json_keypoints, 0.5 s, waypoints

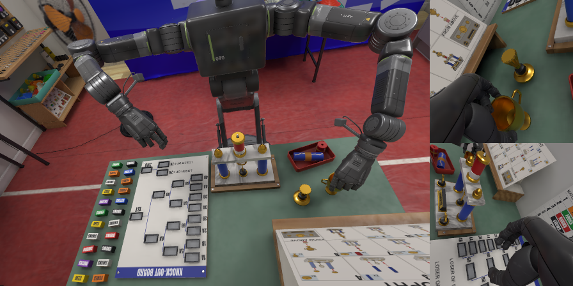R 422 -269 1132, 0 0 -100, 64 77 1, 38, tips 15 20 124, 23 73 125, 6 73 125, -10 40 66, -21 39 59. L 532 319 939, 0 0 -100, -71 70 0, 37, tips 15 -11 124, 15 -82 125, 6 -44 74, -10 -40 66, -22 -39 60. Base. Camera 831 22 1641, -59 -15 -80, 0 98 -18
{"right": {"points": [421.6, -269.6, 1252.3, 403.4, -291.1, 1132.1, 440.6, -246.9, 1132.4], "thumb": [14.9, 20.3, 123.9], "index": [23.4, 73.2, 125.0], "middle": [6.5, 73.2, 125.0], "ring": [-9.9, 40.1, 65.7], "little": [-21.0, 39.2, 59.4]}, "left": {"points": [531.9, 319.4, 1059.5, 511.9, 339.4, 939.4, 552.5, 299.3, 939.6], "thumb": [14.9, -10.7, 124.4], "index": [14.7, -81.6, 125.4], "middle": [6.4, -43.8, 74.2], "ring": [-9.6, -40.2, 65.7], "little": [-21.7, -39.4, 59.8]}, "base": [0.0, 0.0, 0.000]}

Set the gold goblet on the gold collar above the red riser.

{"right": {"points": [421.5, -269.3, 1252.3, 403.4, -290.7, 1132.2, 440.5, -246.7, 1132.5], "thumb": [14.8, 20.4, 123.9], "index": [23.4, 73.3, 125.0], "middle": [6.0, 72.7, 124.9], "ring": [-10.0, 40.0, 65.5], "little": [-21.4, 39.2, 58.8]}, "left": {"points": [531.9, 319.5, 1059.1, 518.1, 333.4, 939.0, 546.2, 305.6, 939.1], "thumb": [16.2, -34.7, 121.4], "index": [17.2, -56.0, 121.3], "middle": [6.4, -43.9, 68.7], "ring": [-9.5, -40.1, 60.2], "little": [-20.1, -39.4, 55.6]}}
